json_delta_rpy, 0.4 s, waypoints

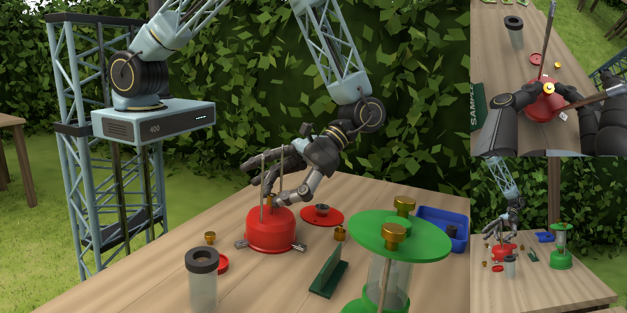R 567 -69 115, -45 -66 -60, -88 46 16, 17, tips 0 -21 176, 30 102 172, 0 19 178, -30 102 172. Camera 876 -686 426, -53 79 -31, 83 56 0

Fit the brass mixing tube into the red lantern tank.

{"arm": {"position": {"x": 0.5, "y": 0.2, "z": -22.5}, "rotation": {"roll": 0.1, "pitch": -0.1, "yaw": 0.1}, "grip": 0.10, "index": {"index_x": 0.0, "index_y": 0.1, "index_z": -0.1}, "middle": {"middle_x": 0.0, "middle_y": -0.5, "middle_z": 0.0}, "ring": {"ring_x": 0.0, "ring_y": 0.1, "ring_z": -0.1}}}
